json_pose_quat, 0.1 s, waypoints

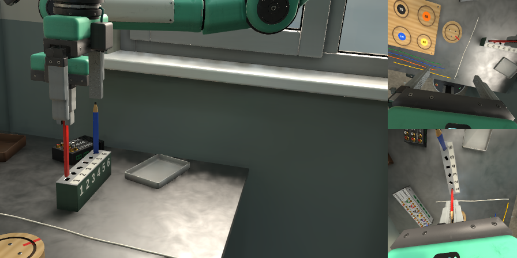R 703 -120 191, 0 1 -100, -100 0 0, 7. L 593 55 283, 0 0 -100, 0 -100 0, 110. Camera 331 630 457, 15 -94 -32, -98 -18 6
{"right": {"position": [0.703, -0.120, 0.191], "rotation": [0.004, -0.706, 0.708, 0.001], "gripper": 0.007}, "left": {"position": [0.593, 0.055, 0.283], "rotation": [0.000, -1.000, 0.000, 0.001], "gripper": 0.110}}

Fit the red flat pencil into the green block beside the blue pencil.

{"right": {"position": [0.704, -0.124, 0.206], "rotation": [0.003, -0.722, 0.691, 0.001], "gripper": 0.000}, "left": {"rotation": [0.001, -1.000, 0.000, 0.000]}}
